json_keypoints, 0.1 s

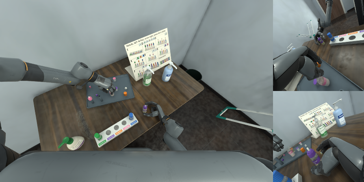R 419 -69 39, 24 88 -40, 97 -26 1, 55, tips 17 11 123, 27 82 125, 6 82 125, -13 40 67. L 510 185 118, 5 -8 -100, 15 99 -7, 19, tips 17 -29 124, 25 -65 125, 6 -64 125, -13 -40 67. Base. Head 0 57. Camera 120 0 727, 55 0 -84, 0 -100 0
{"right": {"points": [390.6, -175.1, 87.3, 383.1, -59.3, 39.0, 455.3, -78.5, 39.6], "thumb": [17.0, 10.9, 123.2], "index": [26.8, 82.1, 125.0], "middle": [5.6, 82.2, 124.5], "ring": [-13.1, 40.2, 66.5]}, "left": {"points": [503.2, 195.0, 237.6, 512.4, 204.2, 116.7, 506.7, 166.0, 119.6], "thumb": [16.8, -29.4, 123.9], "index": [25.1, -64.7, 124.7], "middle": [5.6, -64.5, 124.6], "ring": [-13.1, -40.2, 66.8]}, "base": [0.0, 0.0, 0.000], "head": [-0.002, 0.994]}

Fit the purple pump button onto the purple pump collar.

{"right": {"points": [391.2, -175.2, 87.2, 383.5, -59.4, 38.9, 455.7, -78.5, 39.5], "thumb": [17.1, 10.3, 123.3], "index": [26.6, 82.1, 125.0], "middle": [5.6, 81.9, 124.5], "ring": [-13.3, 40.8, 66.2]}, "left": {"points": [524.0, 254.7, 233.8, 530.6, 264.4, 112.8, 531.6, 225.4, 116.0], "thumb": [16.8, -29.1, 124.0], "index": [24.6, -65.0, 124.8], "middle": [5.6, -64.7, 124.7], "ring": [-13.1, -40.2, 66.9]}, "base": [-0.1, 0.0, 0.000]}
